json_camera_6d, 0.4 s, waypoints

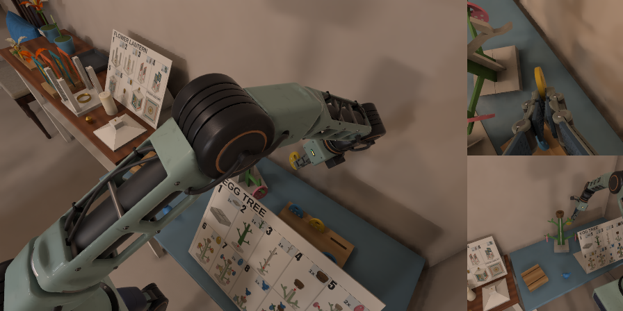R 205 22 771, -19 30 93, 89 -34 29, 5. Base. Camera 780, 1 -65 -76
{"arm": {"position": [0.205, 0.022, 0.771], "rotation": [-0.409, -0.890, 0.204, 0.893, -0.343, 0.292], "gripper": 0.005}, "base": [0.000, 0.000, 0.000]}

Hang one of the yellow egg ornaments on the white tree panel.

{"arm": {"position": [0.174, -0.036, 0.785], "rotation": [-0.334, -0.914, 0.232, 0.931, -0.282, 0.232], "gripper": 0.000}, "base": [0.000, 0.000, 0.000]}
